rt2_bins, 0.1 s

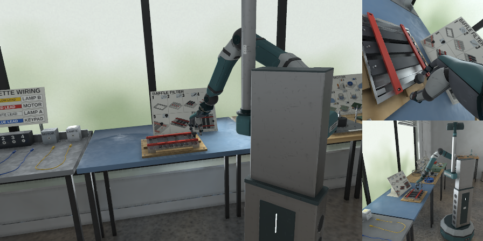R 137 612 74, 0 1 -100, 15 99 1, 39, tips 15 9 125, 15 82 125, 6 43 74. Base. Camera -1007 -352 573, 70 66 -27, 67 -74 -6

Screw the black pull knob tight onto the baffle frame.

0 129 130 129 128 123 135 152 128 128 128 128 129 128 128 128 128 128 128 128
